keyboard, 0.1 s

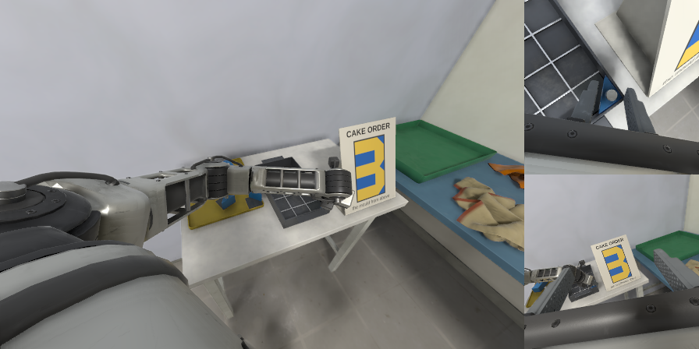R 428 91 -23, -5 7 100, 100 -2 5, 110. L 219 457 383, 24 84 49, 90 0 -44, 36. Head 34 42. Camera 523, 0 67 74, 100 0 0

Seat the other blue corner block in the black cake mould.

L> a7 r10 w2
